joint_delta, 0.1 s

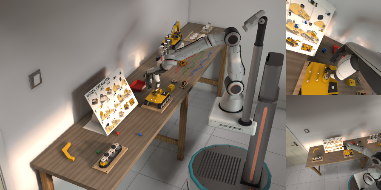R joints -20 3 116 -53 46 60, 603 117 119, 1 0 -100, 91 -42 0, 37, tips 21 37 177, 33 96 178, 9 96 178, -14 57 94, -31 55 85. Torso joints 426. Base. Camera -154 2231 1447, 31 -79 -53, -93 -37 0

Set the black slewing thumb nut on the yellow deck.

R501503505497492508499t500500500i500499500m500500500r500501499l501500500
